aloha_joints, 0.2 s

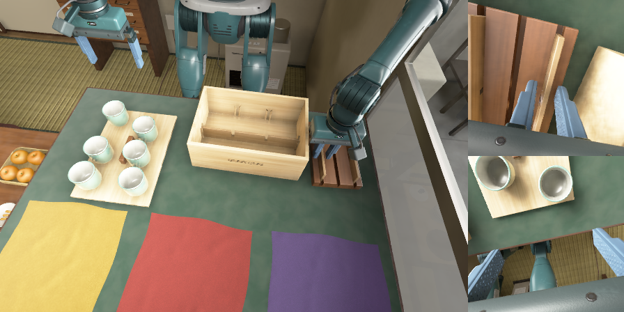R joints 88 59 -101 126 -98 81 -112, 357 -216 928, 0 0 -100, 0 -100 0, 110. L joints 74 53 -104 85 -98 63 -143, 472 331 790, 0 0 -100, 4 -100 0, 23. Torso joints 422. Base. Camera 847 132 1342, -52 -5 -85, -12 99 2
[1.294, 0.927, -1.816, 1.480, -1.711, 1.094, -2.492, 0.21, 1.540, 1.021, -1.760, 2.196, -1.711, 1.406, -1.954, 1.00, 0.422, 0.000, 0.000, 0.000]

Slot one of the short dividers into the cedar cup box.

[1.288, 0.924, -1.816, 1.474, -1.714, 1.088, -2.492, 0.21, 1.540, 1.021, -1.759, 2.196, -1.711, 1.407, -1.953, 1.00, 0.422, 0.000, 0.000, 0.000]
